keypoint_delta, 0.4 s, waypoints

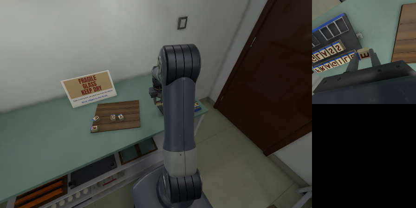R 16 579 564, -1 100 2, -94 0 -34, 34. Base. Head -26 47. Camera 1522, 0 73 69, 100 0 0

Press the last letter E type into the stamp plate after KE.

R582498501494499468511499528 B500500500 E501500
